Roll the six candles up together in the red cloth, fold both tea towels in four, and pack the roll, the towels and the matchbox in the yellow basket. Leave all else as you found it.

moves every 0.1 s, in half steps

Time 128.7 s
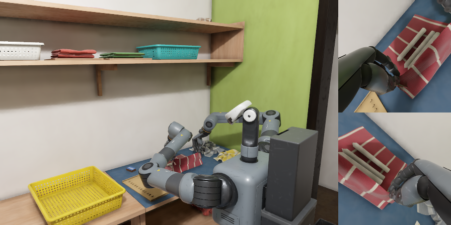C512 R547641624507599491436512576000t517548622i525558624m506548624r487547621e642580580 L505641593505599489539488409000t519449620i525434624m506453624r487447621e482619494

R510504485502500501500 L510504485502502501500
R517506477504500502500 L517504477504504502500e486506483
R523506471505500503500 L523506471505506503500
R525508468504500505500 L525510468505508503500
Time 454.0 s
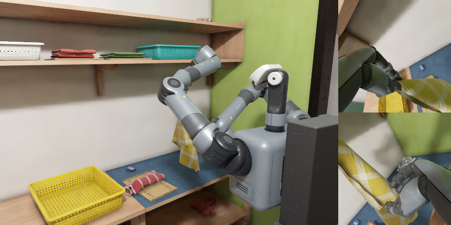C512 R540596544422541548552500585030t517523624i526570624m506570624r485570621e616530546 L520537566481598489580508440000t516462624i524449625m506450626r487453621e505528485

hold
hold
hold
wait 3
R496500500
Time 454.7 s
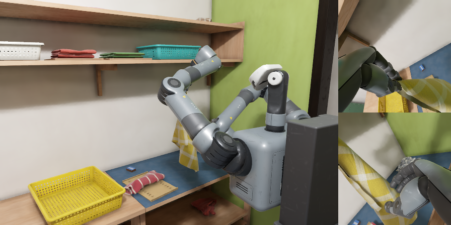C512 R540596544422541548552500585030t517523624i526570624m506570624r485570621e616530546 L520537566481598489580508440000t516462624i524449625m506450626r487453621e505528484

R490502501
R483504502
R479506500
R478506499
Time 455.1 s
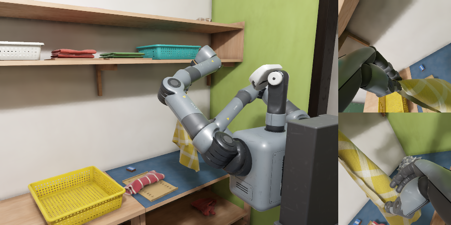C512 R536597544422541548552500585030t517523624i526570624m506570624r485570621e614531545 L520537566481598489580508440000t516462624i524449625m506450626r487453621e505528484

R477506501
R477506501
R477506501
R477506504
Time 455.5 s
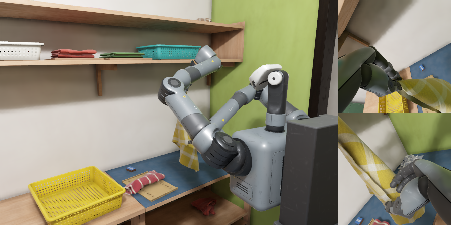C512 R531598544422541548552500585030t517523624i526570624m506570624r485570621e610533545 L520537566481598489580508440000t516462624i524449625m506450626r487453621e505528484

R478506506
R479508509
R481508510
R481508510
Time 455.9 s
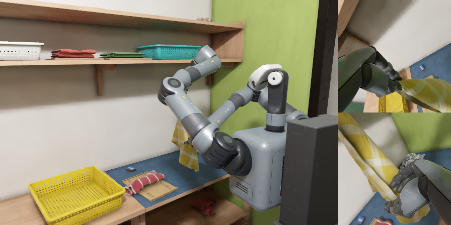C512 R527600546422541548552500585030t517523624i526570624m506570624r485570621e607535544 L520537566481598489580508440000t516462624i524449625m506450626r487453621e505528484

R480506507
R479504505
R478504502
R477504501
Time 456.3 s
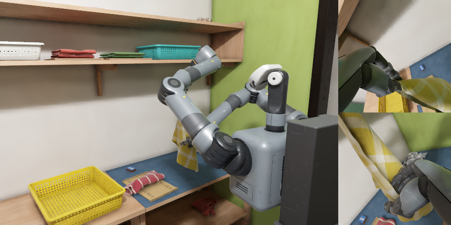C512 R521601548422540548552500585030t517523624i526570624m506570624r485570621e604536544 L520537566481598489580508440000t516462624i524449625m506450626r487453621e505528484

R477502496
R482502495
R489500496
R495500497
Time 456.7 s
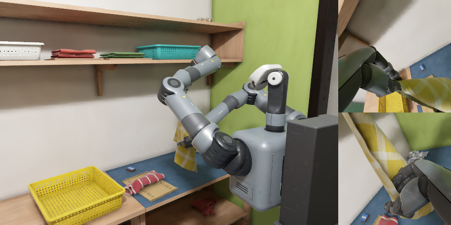C512 R518601547422541548552500585030t517523624i526570624m506570624r485570621e601538543 L520537566481598489580508440000t516462624i524449625m506450626r487453621e505528484

R498500499
hold
hold
hold
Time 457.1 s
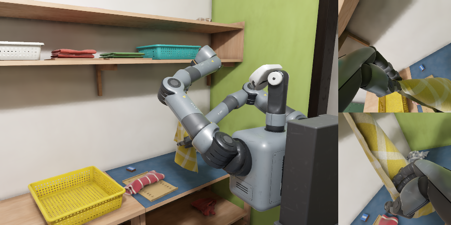C512 R518602547422541548552500585030t517523624i526570624m506570624r485570621e601538543 L520537566481598489580508440000t516462624i524449625m506450626r487453621e505528484

hold
hold
hold
hold
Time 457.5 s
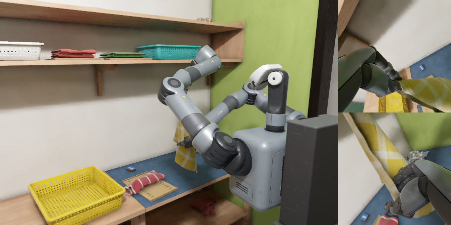C512 R518602547422541548552500585030t517523624i526570624m506570624r485570621e601538543 L520537566481598489580508440000t516462624i524449625m506450625r487453621e505528484

hold
hold
hold
hold
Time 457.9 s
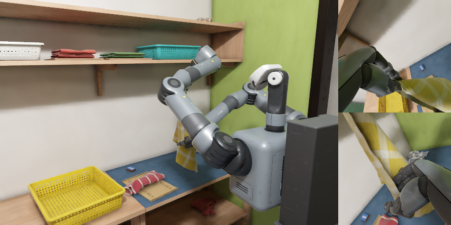C512 R518602547422541548552500585030t517523624i526570624m506570624r485570621e601538543 L520537566481598489580508440000t516462624i524449625m506450626r487453621e505528484

hold
hold
hold
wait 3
R497502505
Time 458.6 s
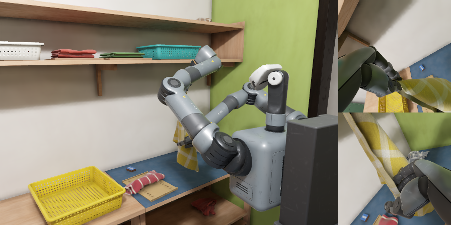C512 R518602547422541548552500585030t517523624i526570624m506570624r485570621e601538543 L520537566481598489580508440000t516462624i524449625m506450625r487453621e505528484

R492504510
R490504510
R491504509
R494502506
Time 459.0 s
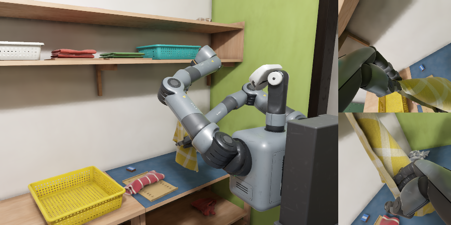C512 R516603549422541548552500585030t517523624i526570624m506570624r485570621e601539543 L520537566481598489580508440000t516462624i524449625m506450626r487453621e505528484

hold
hold
hold
R502500501t500501500r500499500
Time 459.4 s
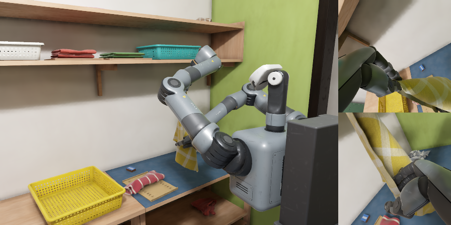C512 R516603549422541548552500585030t517523624i526570624m506570624r485570621e601539543 L520537566481598489580508440000t516462624i524449625m506450626r487453621e505528484

Rt500505500i500496500m500496500r500495500
R501500503
Rt500505500i500496500m500496500r500495500
R501500503t500504500i500496500m500496500r500495500
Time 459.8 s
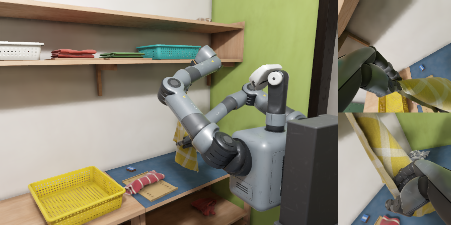C512 R516603550422541548552500585021t517528624i525566624m506566624r486565621e601539543 L520537566481598489580508440000t516462624i524449625m506450626r487453621e505528484

Rt500504500i500496500m500496500r500495500
R501500503t500504500i500496500m500496500r500495500
Rt500504500i500496500m500496500r500495500
R501500503t500504500i500496500m500496500r500495500
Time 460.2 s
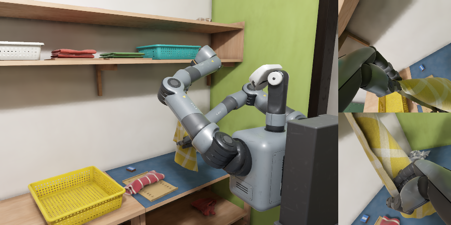C512 R516603550422541548552500585012t517533624i525561624m506561624r486559621e601539543 L520537566481598489580508440000t516462624i524449625m506450626r487453621e505528484

Rt500504500i500496500m500496500r500495500
R501500503t500504500i500496500m500496500r500495500
Rt500504500i500496500m500496500r500494500
Rt500504500i500496500m500496500r500494500
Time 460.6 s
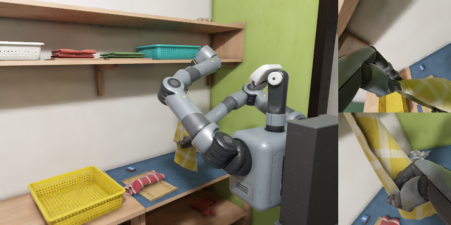C512 R516603551422540548552500585003t517537624i524557625m506556624r487553621e601539544 L520537566481598489580508440000t516462624i524449625m506450626r487453621e505528484

R500500500t500504500i500495500m500495500r500495500
Rt500505500i500495500m500495500
Rt500506500i499494500m500495500
Rt500508499i499493498m500495499
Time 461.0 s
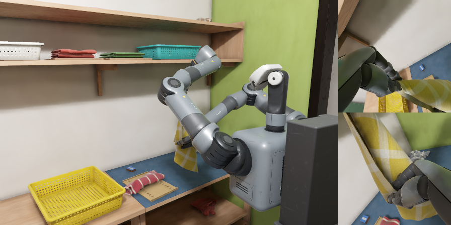C512 R516603551422540548552500585000t517539625i524554625m506552625r487548621e601539544 L520537566481598489580508440000t516462624i524449625m506450625r487453621e505528484

Rt501510497m500497498
Rt501517494i499490496m500494497
Rt502522492i499487496m500493497
Rm500493497
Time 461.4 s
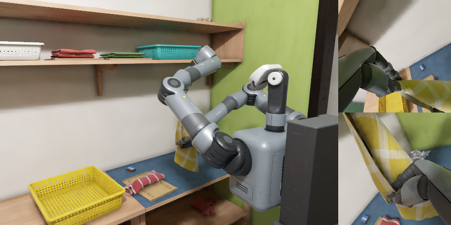C512 R516603551422540548552500585000t516540625i524553625m506551625r487548621e601539544 L520537566481598489580508440000t516462624i524449625m506450625r487453621e505528484

hold
hold
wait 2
R501498498497502494500 L500498500502496496500e503494495
R503496495492502489500 L497500501504492493500e503490490
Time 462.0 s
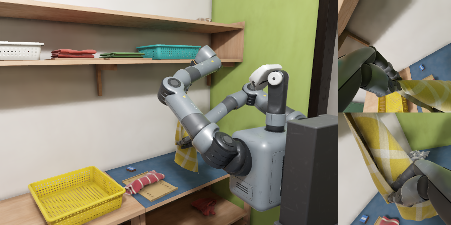C512 R516603551422541548552500585000t516540625i524552626m506551625r487548621e602539544 L520537566482598489580508441000t516462624i524449625m506450625r487453621e505527484

R508492490491502488500 L495500502506492489500
R512488486491504488500 L496502503506492489500e499494493
R518486485491504488500 L493504505506492489500
R520482481491504488500 L491506504506492489500e498494492
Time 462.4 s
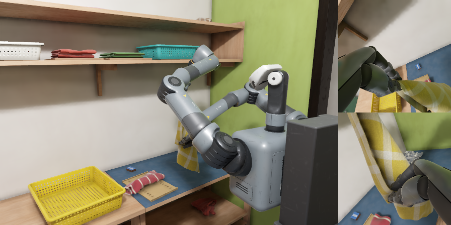C512 R519601548428552546555501584000t516541625i524553626m506551625r487548621e604537544 L519537567490599492585504447000t516461624i524449625m506450626r487453621e505526483

R523480479491504488500 L490508506506492489500e499494490
R526480478492504489500 L490506506506492489500e498494492
R529480480492504489500 L490508506505492491500e497496494
R532478479491502488500 L490508506507492492500e498496492
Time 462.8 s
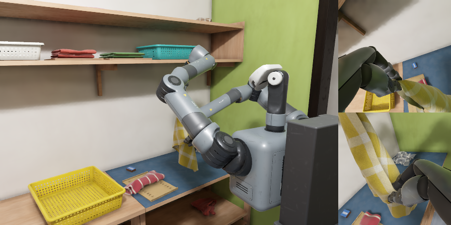C512 R525597543435561544557502582000t516541625i524553626m506551625r487548621e607534544 L517539568499600496588499452000t516461624i524449625m506450626r487453621e504525481

R534476480492502486500 L490510506508490490500e496498491
R535476483492502486500 L490508506506490489500e495498493
R537478486493500487500 L489510503505490491500e494500494
R538478489493498487500e535472494 L491510504507492492500
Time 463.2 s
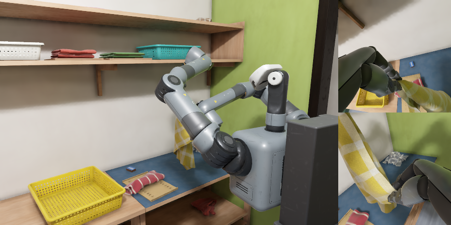C512 R533592539442570541558501582000t516541625i524553626m506551625r487548621e613530544 L515541570506600501591495459000t516461624i524449625m506450626r487453621e503525479

R538478493493496487500e541464488 L492510502507490492500
R539478496493494487500e543472496 L494506499505490491500
R540480502494492485500e547486505 L495506497507490492500
R540482511494490485500 L495506497507488492500
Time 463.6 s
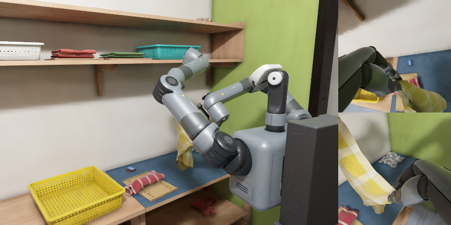C512 R542587538447578535554499584000t516541625i524553626m506551625r487548621e623525544 L513543570512599506593491465000t516461624i524449625m506450626r487453621e501526478

R539484517495488484500i499487495 L496506495507488492500
R539486521495486484500 L497504494507488492500
R537486525495486484500 L499504490506486494500
R535484528497484485500 L500504488506486494500
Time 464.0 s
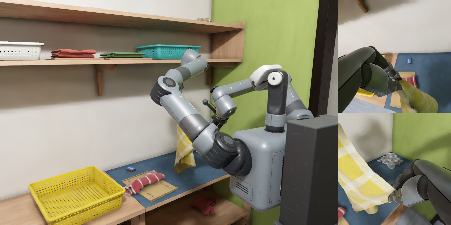C512 R550584542454585526545497589000t516541625i524553626m506551625r487548621e636525546 L513544569516598512596487474000t516461624i524449625m506450626r487453621e499527476

R535484533497482485500 L500504488506488494500
R534484537497480485500 L500504488506488494500
R531486540499480486500 L501502489505488496500
R530484541499480486500 L502502488505486496500
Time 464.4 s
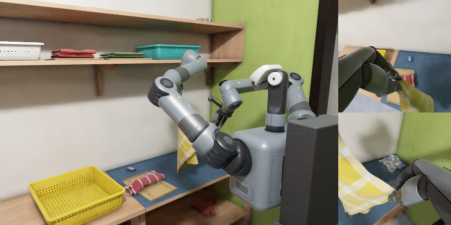C512 R558581550460590518531494595000t516541624i524553626m506551625r487548621e651528548 L513545567519597518597484483000t516461624i524449625m506450626r487453621e497527473

R527482542499480486500 L502502488506488494500
R524480543501480487500 L501500487505488496500
R523478545501480487500 L501500485505488496500
R521476546501480487500 L501500485505490496500
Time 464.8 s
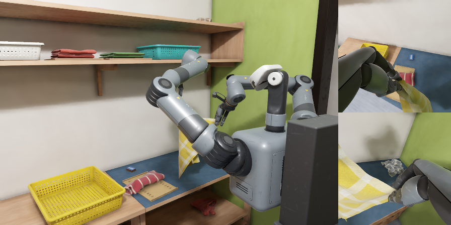C512 R563577559468594512515492599000t516541624i524553626m506551625r487548621e662532547 L513545564520595524598481492000t516461624i524449625m506450626r487453621e496527471

R516474545502480488500 L502500488503492495500
R514472544501480489500 L502500488502492496500
R512470545503482490500 L501502487504492497500
R510468544503482490500 L501500487504492497500
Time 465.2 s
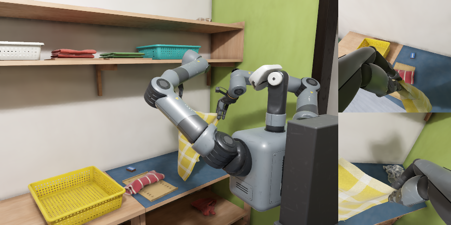C512 R567571569474596509499491600000t515541624i524553626m506551625r487548621e669534546 L514546561521594528598479497000t516461624i524449625m506450626r487453621e494527468

R507466541503482490500 L501500487502492496500
R506464540505484491500 L502500488502494496500
R501464539504484493500 L501500489504496497500t502480493
R500464537504484493500 L500500491503494499500
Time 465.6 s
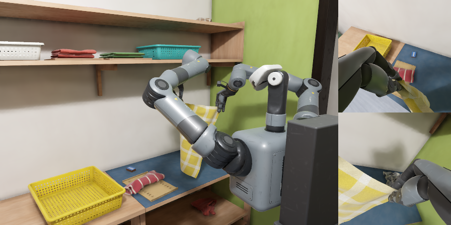C512 R568564577479597509487489599000t515541624i524552626m506551625r487548621e670535546 L514546559522593530597476501000t516461624i524449625m506450626r487453621e493527466

R499464536506484494500 L500500491501494498500
R499464536506484494500 L500500491502496496500
R499466531506486494500 L500498491502496496500e499494486
R498468529506486494500 L500500491501496498500
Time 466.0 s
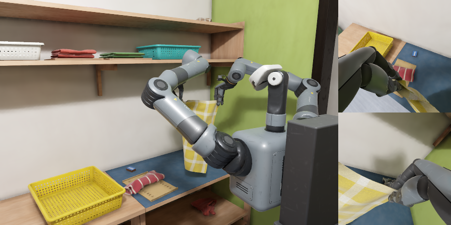C512 R568557585483598509475486596000t515541624i524552626m506551625r487548621e669535547 L514546557523592533597475504000t516461624i524449625m506450626r487453621e493527464

R497468526506486494500 L500500491503496499500
R495472525505486496500 L499500493
R495474522505484496500 L500498496501496498500
R497478519506484494500 L500500496502496496500
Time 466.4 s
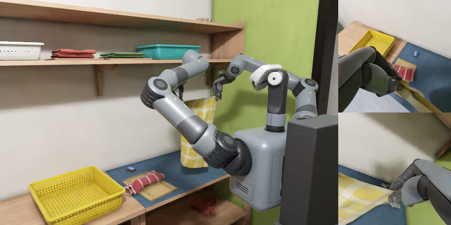C512 R567549592486598511462484591000t515541624i524552625m506551626r487548621e667535548 L514545556523591535596473507000t517461624i524449625m506450626r487453621e492527463

R497480514506486494500 L500500496504496497500
R496484511506486494500 L498500495
R498488508506486494500 L498498495501496498500
R502494505504486493500 L499498497501496498500
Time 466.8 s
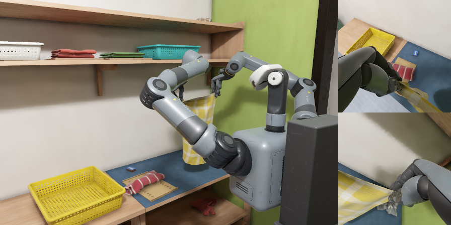C512 R566546594490598514451483585000t515542624i524552625m506551626r487548621e665535549 L514545555523590537595472509000t517461625i524449625m506450626r487453621e492527462

R503498504502492496500 L498500499501496498500
L498500499
R502500501500500500500
hold
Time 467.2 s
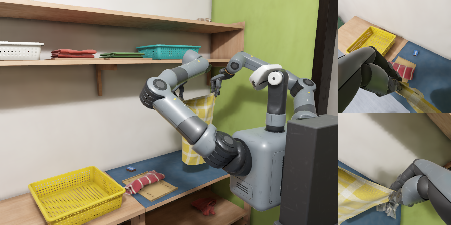C512 R566545595491599515447483583000t515542624i524552625m506551626r487548621e665535549 L514545555523589538595471510000t517461625i524449625m506450626r487453621e492527461

hold
hold
hold
hold
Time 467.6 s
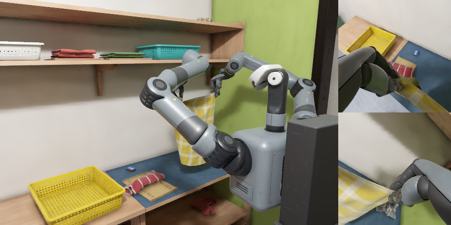C512 R566545595491599515447483583000t515542624i524552625m506551626r487548621e665535549 L514545555523589538595471510000t517461625i524449625m506450626r487453621e492527461

hold
hold
hold
hold
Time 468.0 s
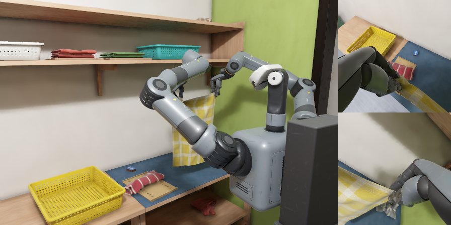C512 R566545595491599515447483583000t515542624i524552625m506551626r487548621e665535549 L514545555523589538595471510000t517461625i524449625m506450626r487453621e492527461

hold
hold
hold
hold
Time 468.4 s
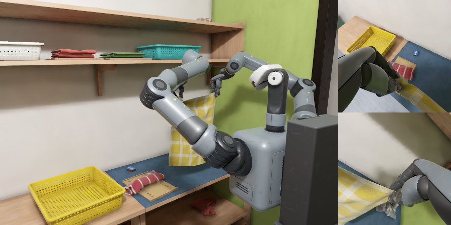C512 R566545595491599515447483583000t515542624i524552625m506551626r487548621e665535549 L514545555523589538595471510000t517461625i524449625m506450626r487453621e492527461

hold
hold
hold
hold
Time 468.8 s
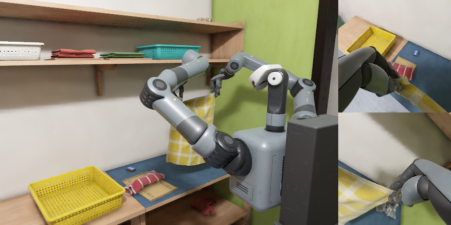C512 R566545595491599515447483583000t515542624i524552625m506551626r487548621e665535549 L514545555523589538595471510000t517461625i524449625m506450626r487453621e492527461

hold
hold
hold
hold
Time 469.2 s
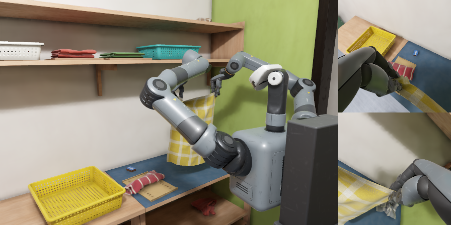C512 R566545595491599515447483583000t515542624i524552625m506551626r487548621e665535549 L514545555523589538595471510000t517461625i524449625m506450626r487453621e492527461

hold
hold
hold
hold
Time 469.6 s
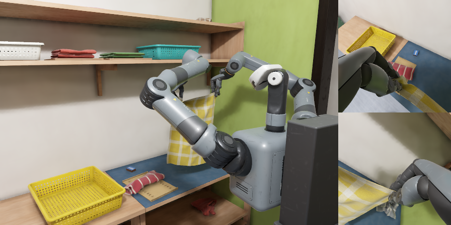C512 R566545595491599515447483583000t515542624i524552625m506551626r487548621e665535549 L514545555523589538595471510000t517461625i524449625m506450626r487453621e492527461

hold
hold
hold
hold
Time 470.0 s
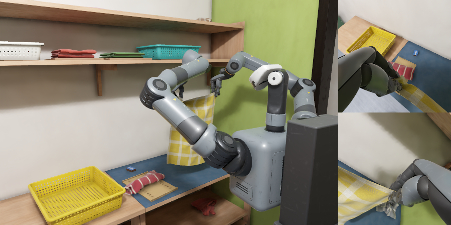C512 R566545595491599515447483583000t515542624i524552625m506551626r487548621e665535549 L514545555523589538595471510000t517461625i524449625m506450626r487453621e492527461

hold
hold
hold
hold
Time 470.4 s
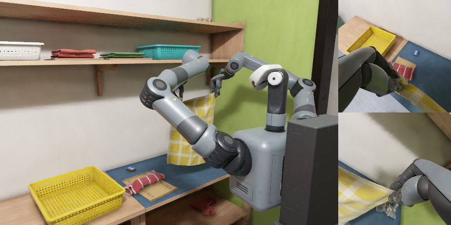C512 R566545595491599515447483583000t515542624i524552625m506551626r487548621e665535549 L514545555523589538595471510000t517461625i524449625m506450626r487453621e492527461

R507502499 L502502496
R511504497 L506502494
R516506491 L512504491
R523508487 L519508486
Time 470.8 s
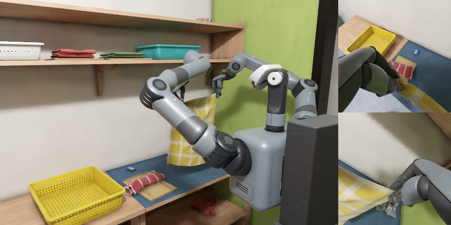C512 R568546593491598515447483583000t515542624i524552625m506551626r487548621e667535548 L516546554523589538595471510000t517461625i524449625m506450626r487453621e492527461

R528510483 L525510484
R530514482 L530512482
R536516481 L534516480
R538518480 L537518479
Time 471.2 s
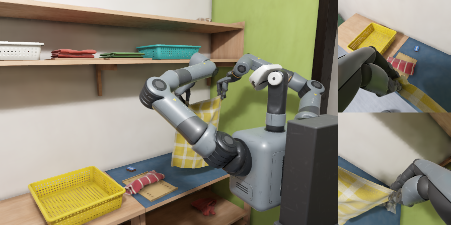C512 R574549590491598515447483583000t515542624i524552625m506551626r487548621e674537546 L522549551523589538595471511000t517461625i524449625m506450626r487453621e491526460

R539522478 L538520480
R539524478 L538522480
R538526480 L537524482
R536528484 L536526484
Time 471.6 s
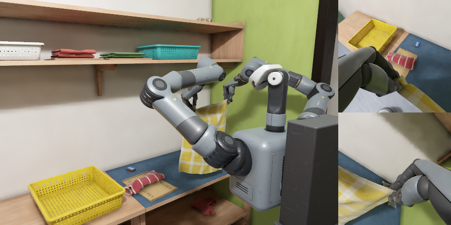C512 R582554585491598515447482583000t515542624i524552625m506551626r487548621e682541542 L531554547523589538595471511000t517461625i524449625m506450626r487453621e492526460

R533528486 L535528487
R531530490 L530530491
R525532496 L523532495e504498502
R519534499 L519534499502502501500e504498502
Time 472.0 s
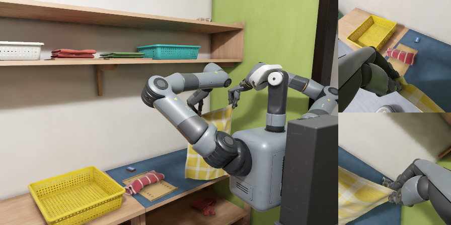C512 R589560583491598515447483583000t515542624i524552625m506551626r487548621e689544537 L537561545523589538595471511000t517461625i524449625m506450626r487453621e493525461

R514534503 L514534503
R512532507 L511534506503500499500
R505532512 L506532510
R501530514 L501530514502500501500
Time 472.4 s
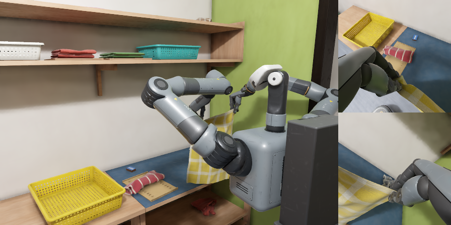C512 R591568585491599515447483583000t515542624i524552625m506551626r487548621e692546535 L540569547523589540595471510000t517461625i524449625m506450626r487453621e493526463

R497528519 L496526516502500501500
R495524522 L492524518503500499500
R489518524 L490518522503500499500
R487514525e487494511 L487514525502500501500
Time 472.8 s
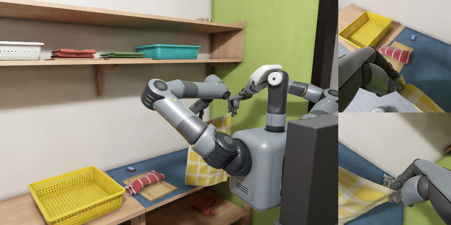C512 R589574590491599514447483583000t515542624i524552625m506551626r487548621e691547537 L538573551523588541595471509000t517461625i524449625m506450626r487453621e492528466

R483510527 L481510526502500501500
R481504531 L477506529502500501500
R478504531 L476502530
R475500532 L475500532502500501500
